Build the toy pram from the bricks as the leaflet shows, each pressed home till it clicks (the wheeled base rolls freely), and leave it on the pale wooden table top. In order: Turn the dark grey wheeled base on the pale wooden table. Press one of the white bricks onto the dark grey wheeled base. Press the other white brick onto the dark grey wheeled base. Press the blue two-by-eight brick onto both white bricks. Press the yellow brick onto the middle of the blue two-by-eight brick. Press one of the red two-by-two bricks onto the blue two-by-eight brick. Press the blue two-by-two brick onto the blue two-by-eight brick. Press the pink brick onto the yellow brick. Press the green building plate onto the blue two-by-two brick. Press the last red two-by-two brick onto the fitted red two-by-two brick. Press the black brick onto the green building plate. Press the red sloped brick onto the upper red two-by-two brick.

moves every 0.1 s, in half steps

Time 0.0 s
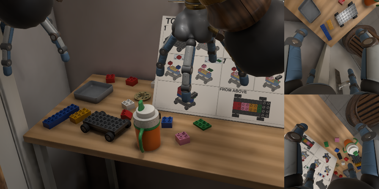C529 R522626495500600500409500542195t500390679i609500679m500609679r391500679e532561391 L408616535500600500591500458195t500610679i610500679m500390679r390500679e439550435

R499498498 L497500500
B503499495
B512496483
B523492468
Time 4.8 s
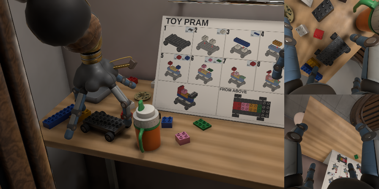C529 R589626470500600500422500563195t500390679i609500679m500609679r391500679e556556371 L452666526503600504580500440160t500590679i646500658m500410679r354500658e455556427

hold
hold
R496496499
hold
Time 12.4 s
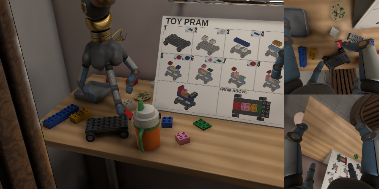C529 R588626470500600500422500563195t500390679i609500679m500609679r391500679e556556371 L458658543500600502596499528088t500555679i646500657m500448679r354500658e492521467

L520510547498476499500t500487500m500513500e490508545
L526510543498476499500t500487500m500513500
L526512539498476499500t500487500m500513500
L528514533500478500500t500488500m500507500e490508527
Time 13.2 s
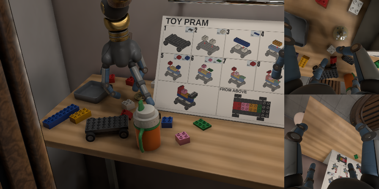C529 R588626470500600500422500563195t500390679i609500679m500609679r391500679e556556370 L468665556500600500584500555043t500532677i647500657m500470677r358500661e488525479

R497498500 L503520502t500499501i499500500m500499501r497500497
L502512501t500497499i499500500m500506498r497500497
Lt500507503i503500497m500490505r496500496
L498500499i503500498m500494503
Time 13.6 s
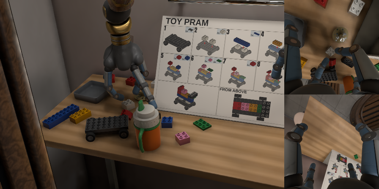C529 R588626470500600500422500563195t500390679i609500679m500609679r391500679e556556371 L469668556500600500583500555037t500529677i638500664m500473677r355500659e487527480

L496500499t500504502
L496500499500498500500
Li506500495
hold
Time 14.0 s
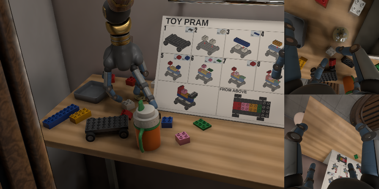C529 R588626470500600500422500563195t500390679i609500679m500609679r391500679e556556371 L469668556500600500583500556044t500532679i643500660m500468679r354500657e487527481

L498500499
L497506498
L497514498i502500498
L496522499498500499500
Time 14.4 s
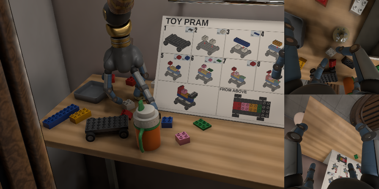C529 R588626470500600500422500563195t500390679i609500679m500609679r391500679e556556371 L469670556499600500583500556044t500532679i644500659m500468679r354500657e486528481

L497524500
L497520500
L498514499
Li503500497
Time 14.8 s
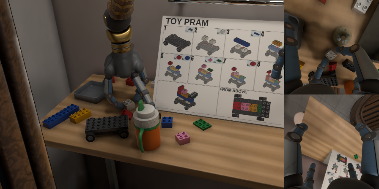C529 R588626470500600500422500563195t500390679i609500679m500609679r391500679e556556371 L469674556500600499583501556044t500532679i644500660m500468679r354500657e483531483

hold
hold
hold
Lt500497500i502500498m500503500
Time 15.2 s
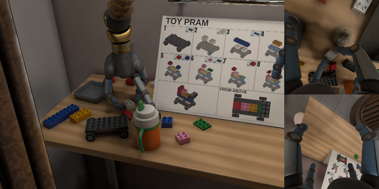C529 R588626470500600500422500563195t500390679i609500679m500609679r391500679e556556371 L469674556500600500583500556044t500532679i644500660m500468679r354500657e483531482

Lt500492500m500508500
Lt500493500m500506500
Lt500492497i501500499m500512495r503500502
Lt500498500i503500497m500502500r499500500
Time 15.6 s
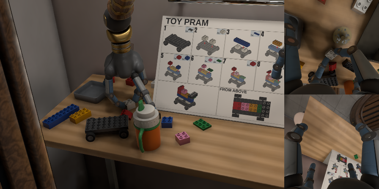C529 R588626470500600500422500563195t500390679i609500679m500609679r391500679e556556371 L469674556500600500583500556028t500524678i642500661m500476678r356500659e483531482

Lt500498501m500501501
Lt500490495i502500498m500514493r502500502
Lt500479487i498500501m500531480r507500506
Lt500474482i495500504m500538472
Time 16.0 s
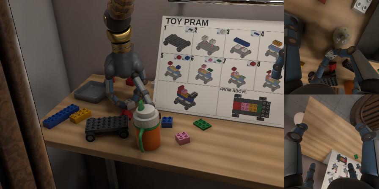C529 R588626470500600500422500563195t500390679i609500679m500609679r391500679e556556371 L469674556500600500583500556025t500522677i639500664m500477677r358500661e483531482

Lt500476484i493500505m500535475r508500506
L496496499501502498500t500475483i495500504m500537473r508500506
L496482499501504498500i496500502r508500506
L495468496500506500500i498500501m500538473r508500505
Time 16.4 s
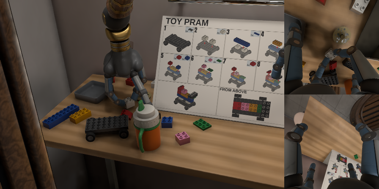C529 R588626470500600500422500563195t500390679i609500679m500609679r391500679e556556371 L469672556500600500584499554024t500521677i629500671m500477677r367500668e484530481

L492460494500516500500r508500505
L487458488500528500500t500485490m500523483r508500505
L485466487500536500500t500489493i504500497m500516488r508500505
L485476487498536499500t500514509i522500483m500483512r481500486
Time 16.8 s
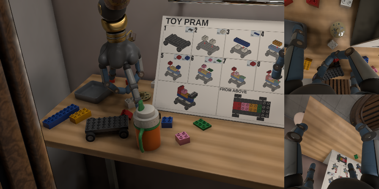C529 R588626470500600500422500563195t500390679i609500679m500609679r391500679e556556371 L467664553500600500594499535000t500509671i624500674m500496667r376500673e487528475

L487488491497522500500t500510506i522500484m500487509r480500485
Lt500510507i520500484m500484511r481500486
L497500500500500500500i509500492m500492505
Li504500496r497500498
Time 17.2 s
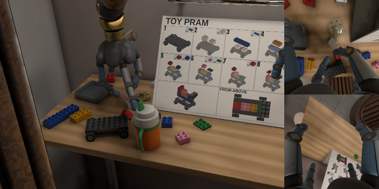C529 R588626470500600500422500563195t500390679i609500679m500609679r391500679e556556371 L466663553500600500596500529020t500520679i645500659m500480678r355500658e487529473

Lr499500499
L497496500t500502500i501500499m500498500
L499492504500498500500t500507500m500492500
L506492512500494500500t500513500m500487500r497500497
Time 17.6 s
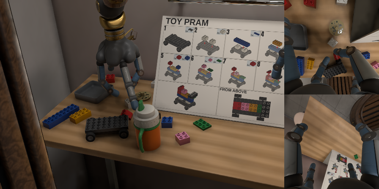C529 R588626470500600500422500563195t500390679i609500679m500609679r391500679e556556371 L466662553500600500595500530028t500524679i646500657m500476678r358500661e487528473

L514498525500488500500t500517500m500483500
L519508531500484500500t500515500m500484500
L517520525500488500500
L511528513500492500500
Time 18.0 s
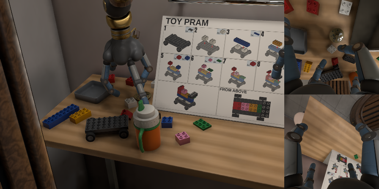C529 R588626470500600500422500563195t500390679i609500679m500609679r391500679e556556371 L470665559500600499592500539061t500541679i646500657m500460678r356500660e486528479

L504522505
L498514499
L497506498
hold
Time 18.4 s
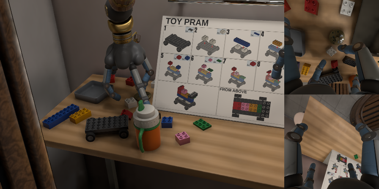C529 R588626470500600500422500563195t500390679i609500679m500609679r391500679e556556370 L471668559500600500592500540063t500541679i646500657m500458679r356500660e484530481

hold
L497514500t500499500r498500498
L497530500501500498500t500493500m500506500
L496530499t500488500m500511500
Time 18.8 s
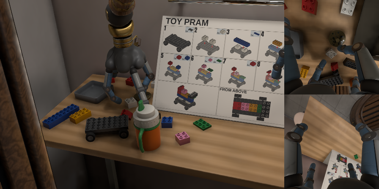C529 R588626470500600500422500563195t500390679i609500679m500609679r391500679e556556371 L471672559500600500592500540058t500538679i646500657m500461679r357500661e483532482

L496522499t500488500m500511500r497500497
L498512499t500488500m500512500
Lt500489500m500512500
Lt500496500m500511500
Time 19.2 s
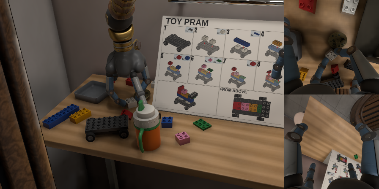C529 R588626470500600500422500563195t500390679i609500679m500609679r391500679e556556371 L471675559500600500592500540029t500523679i646500657m500474679r358500661e481534482

L498496499t500496500m500505500
L497482498500502500500t500495497i499500501m500507496
L494468495500506500500t500484492i495500504m500519488r500500499
L488456489500516500500t500479487i492500506m500528481r504500503
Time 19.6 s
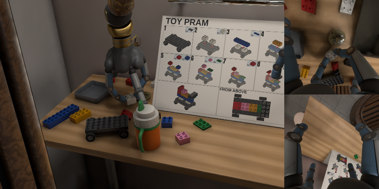C529 R588626470500600500422500563195t500390679i609500679m500609679r391500679e556556371 L470670558500600500593499537026t500522679i643500659m500476678r360500663e483532480

L483452483500526500500t500482489i492500506m500526484r507500505e519482474
L478458479500532500500t500481489i492500506m500527484r506500505
L478470476498536499500t500479488i492500506m500529482r504500503
L476480475498538499500t500478487i492500505m500531481
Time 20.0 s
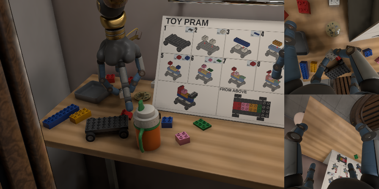C529 R588626470500600500422500563195t500390679i609500679m500609679r391500679e556556371 L466662554501600500599499512025t500521678i634500667m500476678r369500670e486530473

L476482475500538500500i492500505r502500501
L478484476500536500500i492500505
L479488475500536500500i493500504
L479490475499538502500i493500504r503500502
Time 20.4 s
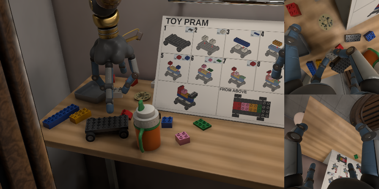C529 R588626470500600500422500563195t500390679i609500679m500609679r391500679e556556371 L462659548501600500599499484025t500521678i625500672m500476678r371500671e485533463

L480492476500538500500i493500504r504500503
L482494477498538499500
L482496474498538499500i494500503r501500500
L483496475500538500500r497500498
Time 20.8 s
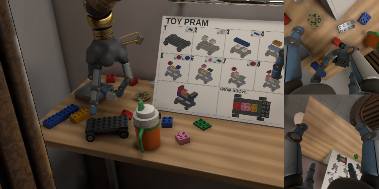C529 R588626470500600500422500563195t500390679i609500679m500609679r391500679e556556371 L458657543501600500590499456025t500521678i618500676m500476678r375500674e481538455

L480496476500536500500
L482498477500536500500
L482498474500538500500
L482498474500538500500
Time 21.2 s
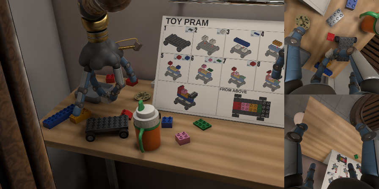C529 R588626470500600500422500563195t500390679i609500679m500609679r391500679e556556371 L455657538500600500573500432025t500521678i616500676m500476678r373500672e476543446

L483500475498538499500
L480500476498538499500
L483500475500536500500
L482502477500536500500
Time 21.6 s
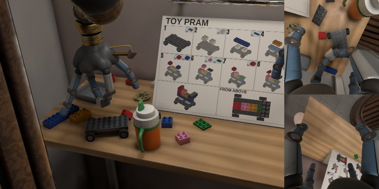C529 R588626470500600500422500563195t500390679i609500679m500609679r391500679e556556371 L452657532500600500551500414025t500521678i616500676m500476678r373500672e470548438

L483502475500538500500
L482502474500538500500
L483504475500536500500
L482506477498536499500
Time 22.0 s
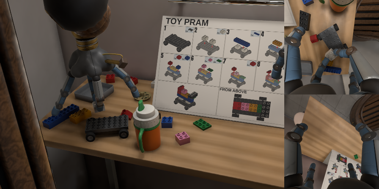C529 R588626470500600500422500563195t500390679i609500679m500609679r391500679e556556371 L448658527500600500524500403025t500521678i616500676m500476678r373500672e462552431

L484508478498534499500
L486514482500530500500
L489518485500524500500
L491522489500514500500
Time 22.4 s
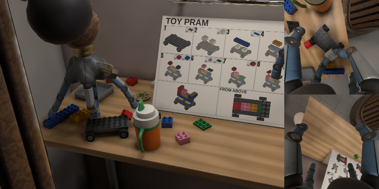C529 R588626470500600500422500563195t500390679i609500679m500609679r391500679e556556371 L446661523500600500504500400025t500521678i616500676m500476678r373500672e456555426

L494520495500508500500
L497512498
L498504499
L498500499
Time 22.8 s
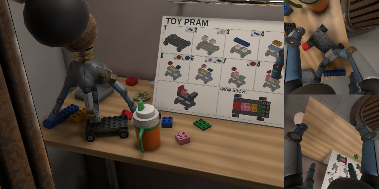C529 R588626470500600500422500563195t500390679i609500679m500609679r391500679e556556371 L446664523500600500501500400025t500521678i616500676m500476678r373500672e454557426

hold
hold
L498502496
L496506495498498499500
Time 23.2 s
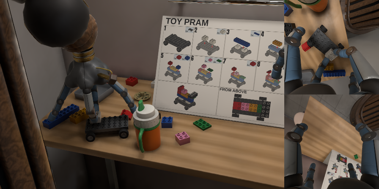C529 R588626470500600500422500563195t500390679i609500679m500609679r391500679e556556371 L446664522500600499502499400025t500521678i616500676m500476678r373500672e454556426

L498508496
L498508499
L497506500
L496504499
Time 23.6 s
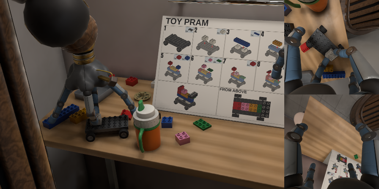C529 R588626470500600500422500563195t500390679i609500679m500609679r391500679e556556371 L446666522500600499502499400025t500521678i616500676m500476678r373500672e454557427

L496504499
L497504500
L497506500
L497510500
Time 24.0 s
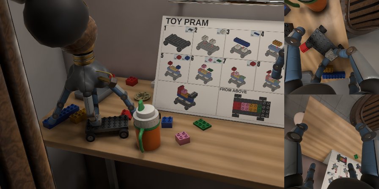C529 R588626470500600500422500563195t500390679i609500679m500609679r391500679e556556371 L446666522500600499502499400025t500521678i616500676m500476678r373500672e454557427

L497514500
L497518500
hold
Lt500478487i499500501m500532480
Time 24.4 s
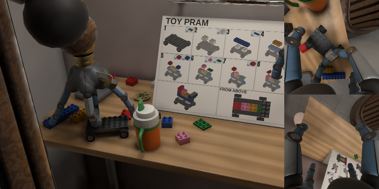C529 R588626470500600500422500563195t500390679i609500679m500609679r391500679e556556371 L446667522500600499502499400025t500521678i616500676m500477678r373500672e454557427

hold
hold
L496512499
L496508499t500488494m500518491r499500499
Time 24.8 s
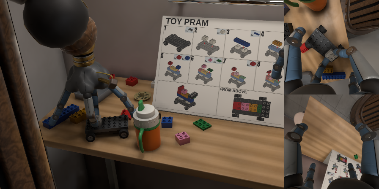C529 R588626470500600500422500563195t500390679i609500679m500609679r391500679e556556371 L445667522500600499502499400025t500521678i616500677m500477678r373500672e454557427

L497502500t500501500m500501500r499500500
L498498499m500499500
Lt500501500m500499500r498500499
Lt500501499m500498499
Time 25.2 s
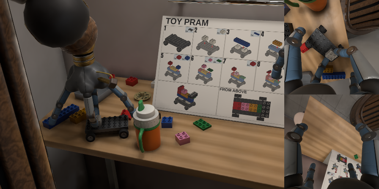C529 R588626470500600500422500563195t500390679i609500679m500609679r391500679e556556371 L446667522500600499502499400029t500523678i616500677m500474678r373500672e454557427

Lt500502499m500498499r501500501
L497494500t500509500i513500493m500493500r493500495
L498482503i517500491m500492501r491500493
L498466516500498503500i517500490m500495501r485500489
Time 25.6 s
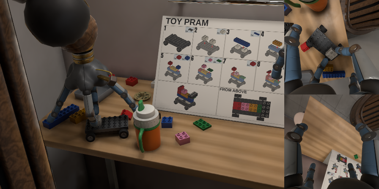C529 R588626470500600500422500563195t500390679i609500679m500609679r391500679e556556371 L445664523500600499502499400044t500531678i628500671m500468678r369500670e454557427

L499456536499498504500i516500489m500499501
L500458562499498509500i514500489r488500491
L501470584499496512500i511500491r495500496
L502484596499494512500i507500494r495500496e495524585
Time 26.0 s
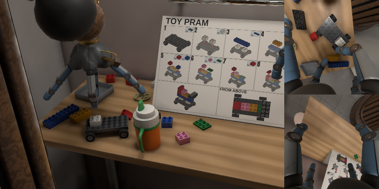C529 R588626470500600500422500563195t500390679i609500679m500609679r391500679e556556371 L446656538493600498505499400045t500532678i643500660m500468679r358500661e456558436

L504492600500496510500i504500497r496500496
L510494596502496511500
L514496589502496511500r497500497e491510587
L519498583501498508500r495500496
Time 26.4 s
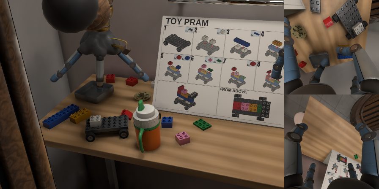C529 R589626470500600500422500563195t500390679i609500679m500609679r391500679e556556371 L448656558483599497509498400045t500532678i646500657m500468679r358500661e455562456

L521502580501500508500e499498586
L527504579501500508500r496500496e508488587
L528508577501500508500r499500499e516476591
L534510576503500507500e520466596
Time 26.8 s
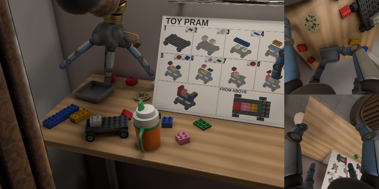C529 R588626470500600500422500563195t500390679i609500679m500609679r391500679e556556371 L454657575476597496509498400045t500532678i646500657m500468679r354500657e456559476

L527518564504500505500e512468585
L522524548504502505500
L513524527
L506520509
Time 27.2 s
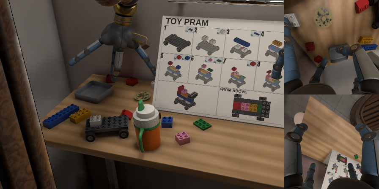C529 R588626470500600500422500563195t500390679i609500679m500609679r391500679e556556370 L457662584472596497509499400045t500532678i646500657m500468679r354500657e457554491

L503512500
hold
hold
hold
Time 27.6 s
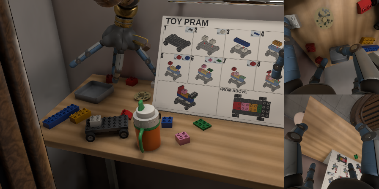C529 R588626470500600500422500563195t500390679i609500679m500609679r391500679e556556370 L458663584472596497509500400045t500532678i646500657m500468679r354500657e457554492

L497510500
L497520500
L496522499
L496516499
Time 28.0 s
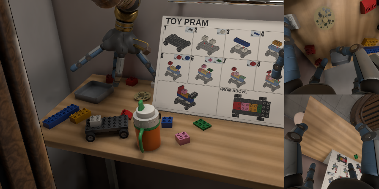C529 R588626470500600500422500563195t500390679i609500679m500609679r391500679e556556370 L458667584473596497509500400045t500532678i646500657m500468679r354500657e456554494

L498508499
L497504498
L490502497
L480502498
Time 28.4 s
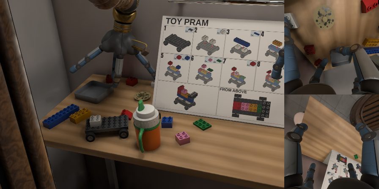C529 R588626470500600500422500563195t500390679i609500679m500609679r391500679e556556371 L457668584474596498508500400045t500532678i647500656m500468679r354500657e455554494

L465502494
L453500493i498500502
L445498490i497500503
L443500486i496500504
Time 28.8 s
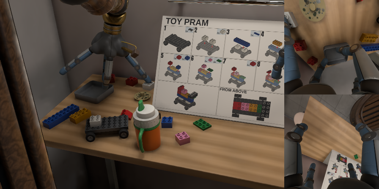C529 R588626470500600500422500563195t500390679i609500679m500609679r391500679e556556370 L447668583474596498508500400045t500532678i648500656m500468679r354500657e453558490

L442500481e488514479
L443500476i498499502
L448500470i499499501
L451502465
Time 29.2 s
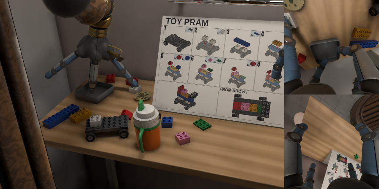C529 R588626470500600500422500563195t500390679i609500679m500609679r391500679e556556371 L436668578474596498509500400045t500532678i647499656m500468679r354500657e449562483

L458502460
L460500453i499501500
L465500450e484518454
L470500449i499501501
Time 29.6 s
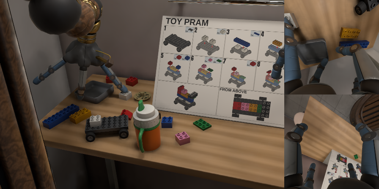C529 R588626470500600500422500563195t500390679i609500679m500609679r391500679e556556371 L429668568474597498509501400045t500532678i645499658m500468679r354500657e444567471

L473502448i500501500
L475502452
L481502464i499501500
L488502476i501501499
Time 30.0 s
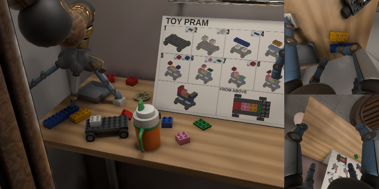C529 R588626470500600500422500563195t500390679i609500679m500609679r391500679e556556371 L424667560474597498509501400045t500532678i645500659m500468679r354500657e440570461

L492502487i501501498
Li501501498
Li501501498
Li501501498
